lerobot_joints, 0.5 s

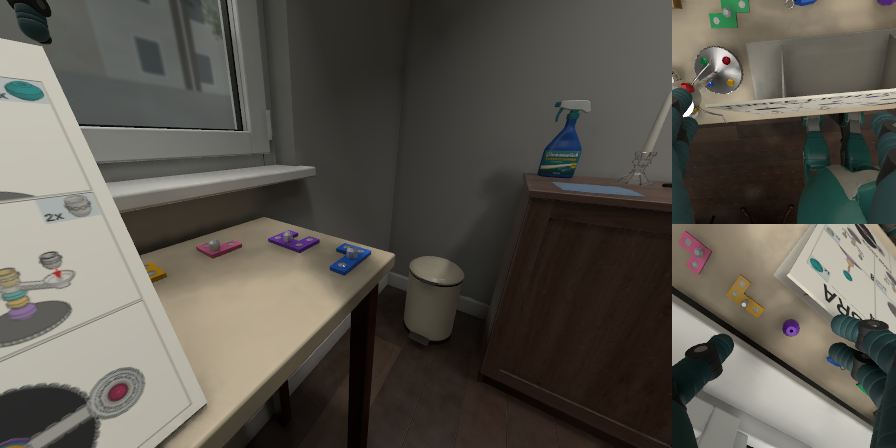R joints 131 45 -71 83 109 -104 -71, 502 -33 300, -1 -1 -100, -78 63 1, 71, tips 0 -47 146, 12 42 147, -12 42 147. L joints 153 87 -100 108 -58 99 -39, 432 266 330, 0 0 -100, 0 -100 0, 126, tips 0 75 145, 12 -74 147, -12 -74 147. Torso joints 393. Base. Head -46 20. Camera 161 -67 199, 65 -68 -34, -72 -70 0
{"right_j1.pos": 130.9, "right_j2.pos": 44.9, "right_j3.pos": -71.0, "right_j4.pos": 82.6, "right_j5.pos": 109.2, "right_j6.pos": -103.6, "right_j7.pos": -70.8, "right_grip.pos": 57, "right_thumb_x.pos": 0.0, "right_thumb_y.pos": -46.7, "right_thumb_z.pos": 145.5, "right_index_x.pos": 11.5, "right_index_y.pos": 41.9, "right_index_z.pos": 146.5, "right_middle_x.pos": -11.5, "right_middle_y.pos": 41.9, "right_middle_z.pos": 146.5, "left_j1.pos": 152.8, "left_j2.pos": 87.0, "left_j3.pos": -99.8, "left_j4.pos": 107.6, "left_j5.pos": -58.2, "left_j6.pos": 99.0, "left_j7.pos": -39.4, "left_grip.pos": 100, "left_thumb_x.pos": 0.0, "left_thumb_y.pos": 75.1, "left_thumb_z.pos": 145.4, "left_index_x.pos": 11.5, "left_index_y.pos": -74.0, "left_index_z.pos": 146.5, "left_middle_x.pos": -11.5, "left_middle_y.pos": -74.1, "left_middle_z.pos": 146.5, "t1.pos": 393.2, "forward.pos": 0.0, "left.pos": 0.0, "turn_left.pos": 0.0, "pan.pos": -45.9, "tilt.pos": 20.0}

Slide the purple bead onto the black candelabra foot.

{"right_j1.pos": 130.7, "right_j2.pos": 39.0, "right_j3.pos": -73.6, "right_j4.pos": 68.2, "right_j5.pos": 105.5, "right_j6.pos": -103.5, "right_j7.pos": -100.6, "right_grip.pos": 51, "right_thumb_x.pos": 0.0, "right_thumb_y.pos": -41.3, "right_thumb_z.pos": 145.6, "right_index_x.pos": 11.5, "right_index_y.pos": 40.5, "right_index_z.pos": 147.1, "right_middle_x.pos": -11.5, "right_middle_y.pos": 40.5, "right_middle_z.pos": 147.1, "left_j1.pos": 152.8, "left_j2.pos": 87.0, "left_j3.pos": -99.8, "left_j4.pos": 107.6, "left_j5.pos": -58.2, "left_j6.pos": 99.0, "left_j7.pos": -39.3, "left_grip.pos": 100, "left_thumb_x.pos": 0.0, "left_thumb_y.pos": 75.1, "left_thumb_z.pos": 145.4, "left_index_x.pos": 11.5, "left_index_y.pos": -74.0, "left_index_z.pos": 146.5, "left_middle_x.pos": -11.5, "left_middle_y.pos": -74.1, "left_middle_z.pos": 146.5, "t1.pos": 393.5, "forward.pos": -0.1, "left.pos": 0.2, "turn_left.pos": 0.0, "pan.pos": -45.9, "tilt.pos": 20.0}
